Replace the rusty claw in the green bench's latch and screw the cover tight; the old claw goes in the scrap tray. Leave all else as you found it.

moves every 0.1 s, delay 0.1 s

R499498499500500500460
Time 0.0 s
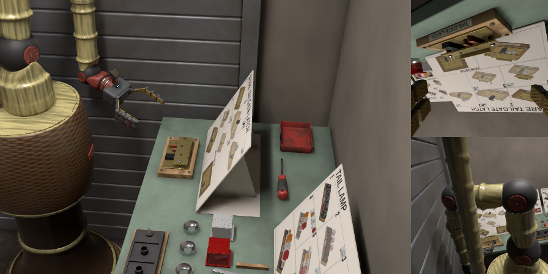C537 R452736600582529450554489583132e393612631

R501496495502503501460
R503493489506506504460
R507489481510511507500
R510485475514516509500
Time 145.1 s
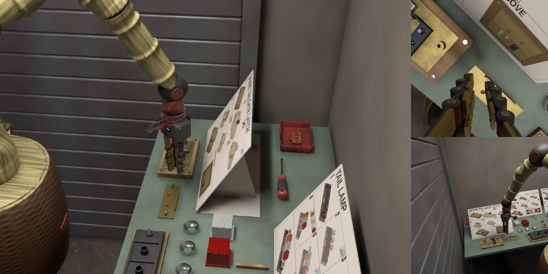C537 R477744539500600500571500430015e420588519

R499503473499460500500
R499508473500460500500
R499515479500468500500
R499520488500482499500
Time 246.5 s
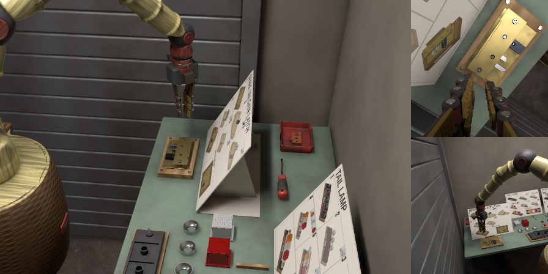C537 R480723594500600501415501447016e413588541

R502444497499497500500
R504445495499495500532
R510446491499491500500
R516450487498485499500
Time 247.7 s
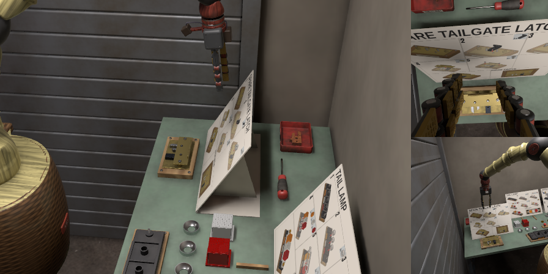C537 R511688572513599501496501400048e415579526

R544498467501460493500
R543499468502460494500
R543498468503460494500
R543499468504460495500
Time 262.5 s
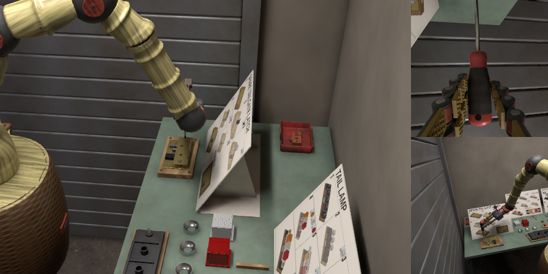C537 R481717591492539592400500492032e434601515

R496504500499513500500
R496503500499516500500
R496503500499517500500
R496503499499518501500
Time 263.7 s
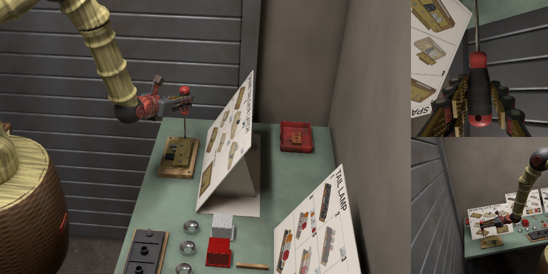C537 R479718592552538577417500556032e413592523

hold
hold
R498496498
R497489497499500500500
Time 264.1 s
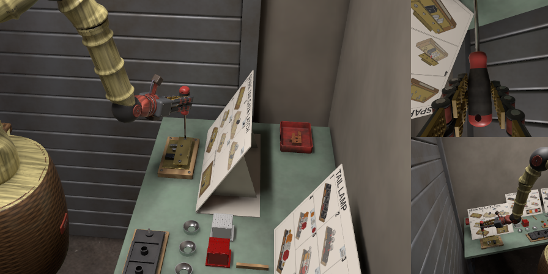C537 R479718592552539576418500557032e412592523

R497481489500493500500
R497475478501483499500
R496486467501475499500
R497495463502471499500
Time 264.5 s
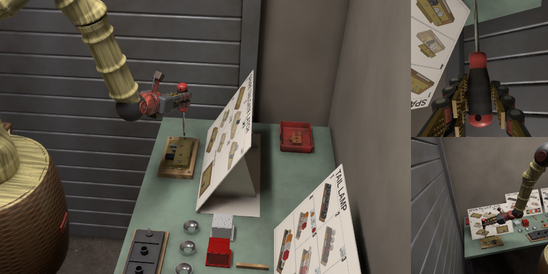C537 R478711586540539583410500543032e412588517

R497500462501469500500
R497500462501469500500
R496500462501469500500
R495500463501470500500
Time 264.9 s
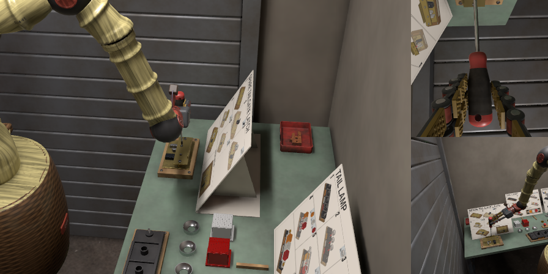C537 R478711571501537593400500501032e425592503

R497499469500475500500
R498499477500481500500
R497499487500489501500
hold
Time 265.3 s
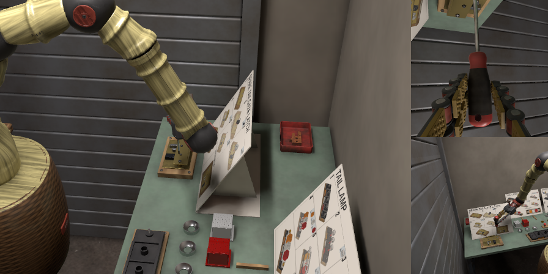C537 R477712559470537588405500468032e437600497

hold
hold
hold
hold
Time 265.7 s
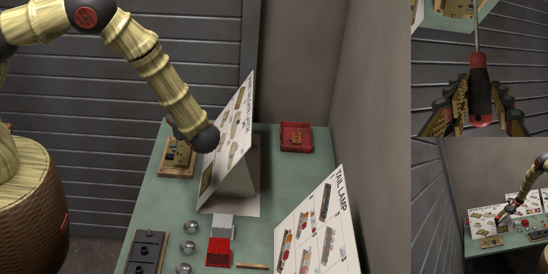C537 R477712559470537588405500468032e437600497

R500499499
R500501498
R501503498
R501504498
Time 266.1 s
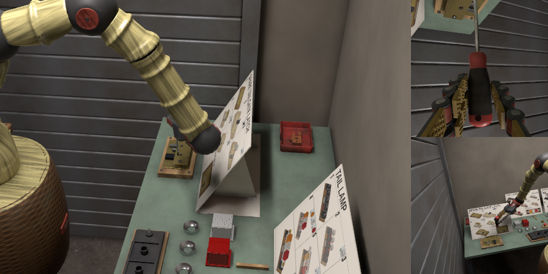C537 R477713559470537588405500467032e438601497

R501504499
R501504499
R501503498
R500503498
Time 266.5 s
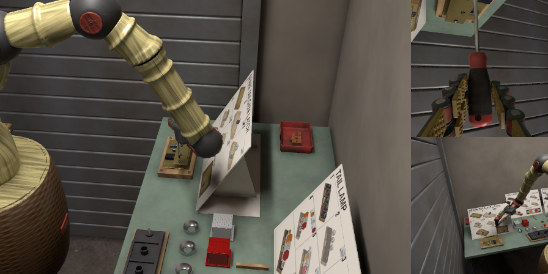C537 R478715559470537588405500467032e439603497

R499503499
R499503499
R499501499
R499500499
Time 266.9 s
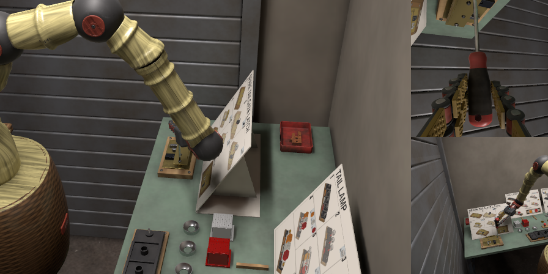C537 R479717559470537588405500467032e440604497

R499500499
R499501499
R499501499
R499498499
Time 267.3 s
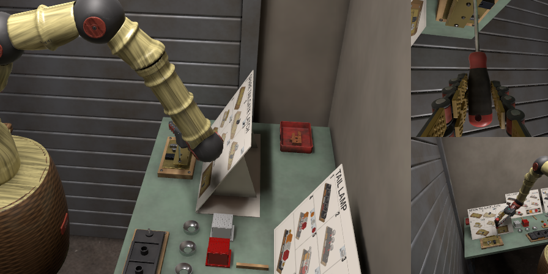C537 R479718559469537588405499467032e441605497

hold
hold
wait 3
R499501501499500499500
R499504503497500499500
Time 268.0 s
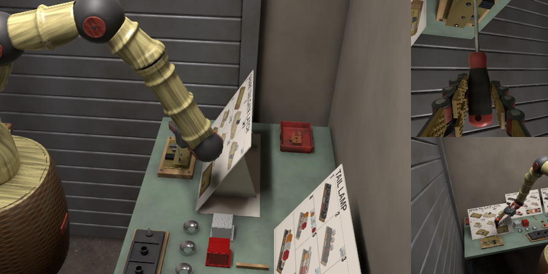C537 R479718559470537588405499468032e440605497

hold
hold
R498504500499503499500
R498504500499506499500
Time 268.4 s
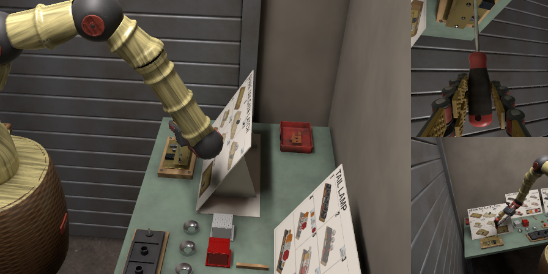C537 R479718560470538587405499468032e440604498

R497504500499506499500
R497504500499504499500
R498504500499503499500
R498504500499503500500
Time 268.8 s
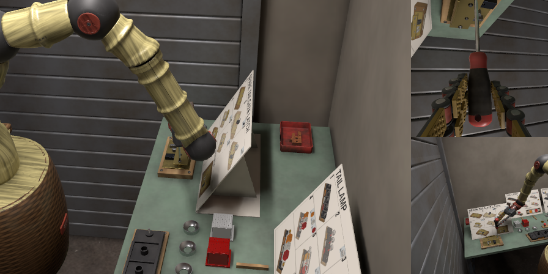C537 R478718560476538589403500474032e438603497

R498504500499503500500
R498504500499504500500
R498503500499505500500
R497503500499506499500
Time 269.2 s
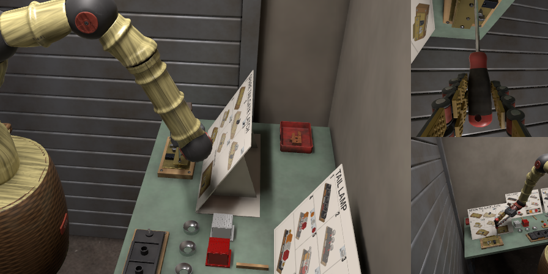C537 R478718560480538590402499479032e437602497

R497503500498506499500
R497503500499506500500
R498503500499506500500
R498503500499507500500
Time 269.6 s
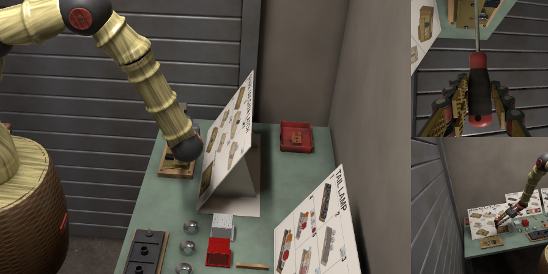C537 R478718560488538592401500487032e435600496

R497503500499511500500
R497503500499516500500
R496503500499518500500
R496503500499519501500
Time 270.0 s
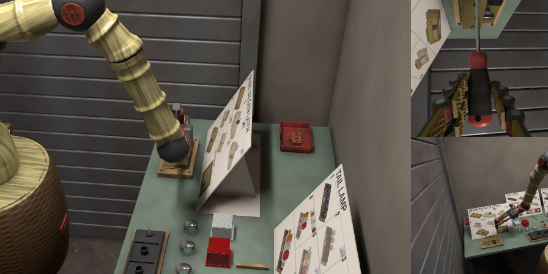C537 R478718560502538592400500502032e431597496

R497503500499519501500
R497503500500519501500
R497502500500519501500
R496502500499519501500
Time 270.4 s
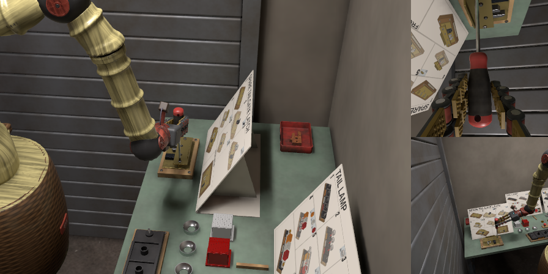C537 R477718560525538589404500527033e424593497

R496502501499520501500
R496502501500520501500
R497502500500519501500
R497501499500518501500
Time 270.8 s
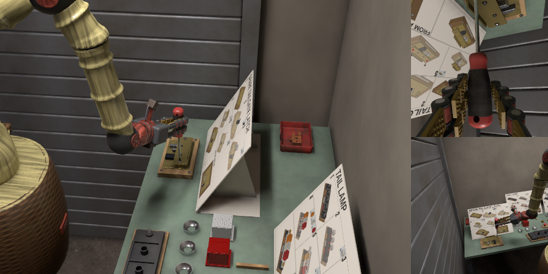C537 R476718561547538580414500551033e417591502

R497501499500512501500
hold
hold
hold
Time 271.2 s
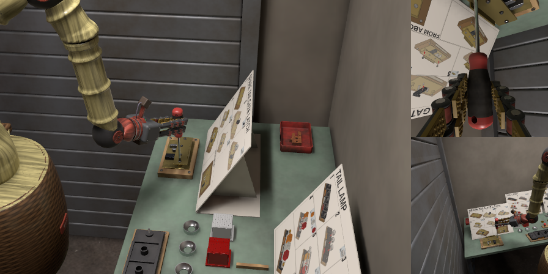C537 R476718561559538571423500564032e412590507

R498495498
R498489499
R498483499
R498482499
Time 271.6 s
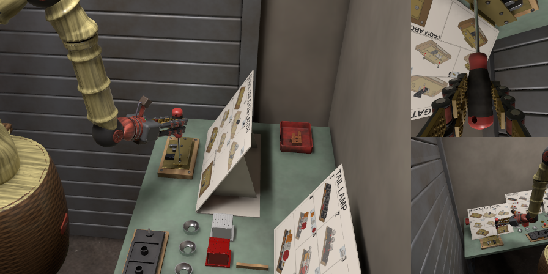C537 R476717561559539571423499564032e411588507

R498489498
hold
hold
hold
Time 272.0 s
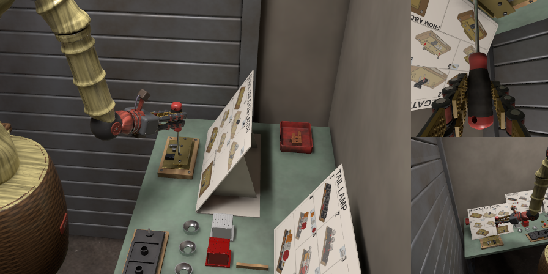C537 R475713560559539571424499564032e407585506

R498496499500496499500
R496494499500492499500
R497494499499488500500
R499497500499486501500
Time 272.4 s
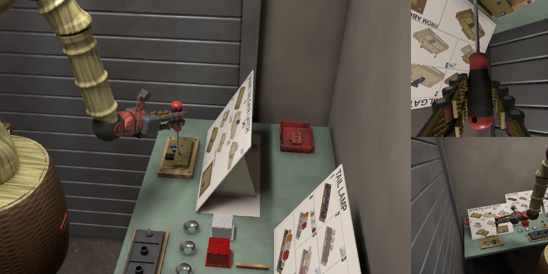C537 R475712561555539574420500560032e408585504

R500498500499490501500
hold
hold
hold
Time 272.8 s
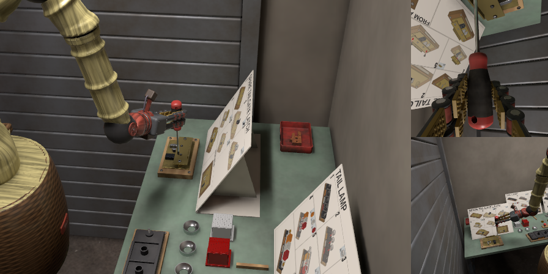C537 R475712561544540580413499549032e411584502

hold
hold
R500500499
R500501499
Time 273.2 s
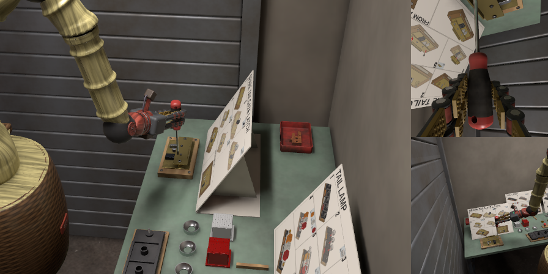C537 R475711561545540580413499549032e411584502

R500503499
R500503498
R501504498
R501503499
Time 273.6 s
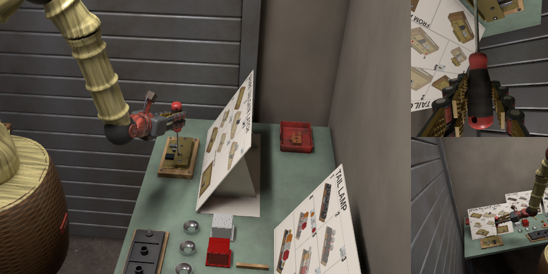C537 R475713561544540580413499549032e412586502

R501503499
R500503499
R499504499
R499504499
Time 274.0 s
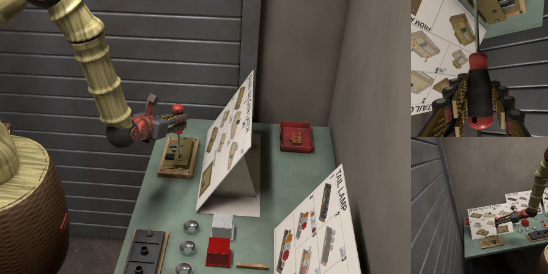C537 R476715561544540580413499549032e414588502

R499503499
R499501499
R499500499
R499500499
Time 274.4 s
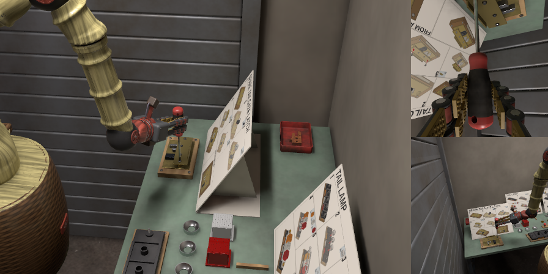C537 R476718561545540580413499549032e416589502

R499500499
R499501499
R499501499
R499498499
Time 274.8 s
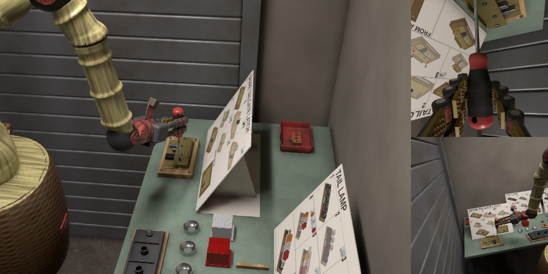C537 R476718561545540580413499549032e416590502

hold
hold
hold
hold
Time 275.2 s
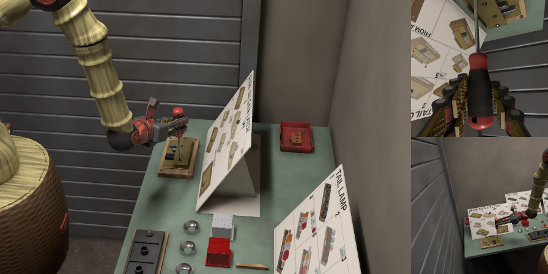C537 R476718561545540580413499549032e416590502

hold
R499501499
R499504499501499500500
hold
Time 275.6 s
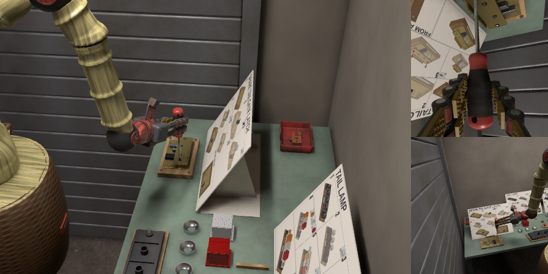C537 R476718561544540580413499549032e416590502

R498504499500500500500
R498504500499503500500
R498504500499506500500
R497504500499508500500
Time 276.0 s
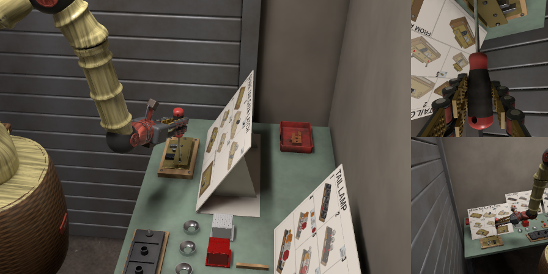C537 R476718561547539579415499552032e416591503

R497504500499510500500
R497504500499512501500
R496504500499512501500
R496504499500508501500
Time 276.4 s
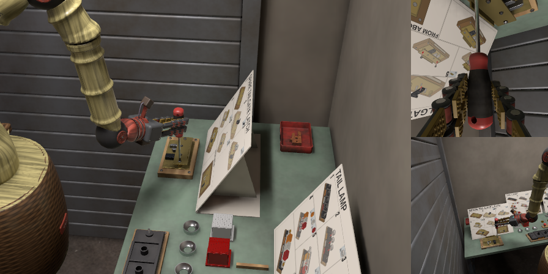C537 R476718561560539570424500565032e412590508

R497504499500504502500
hold
hold
R497503498499504501500
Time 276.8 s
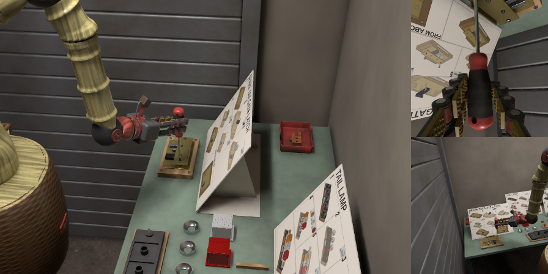C537 R476718561561539569425499567032e412590508

R496503499499507501500
R496503499499509501500
R496503499499510501500
R497503499500508501500
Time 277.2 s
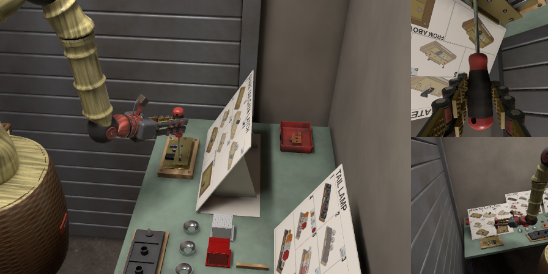C537 R476718561568539563432500573032e409589512

R498503498500506501500
R498503498500505502500
R498503498499504502500
R497503498499504501500
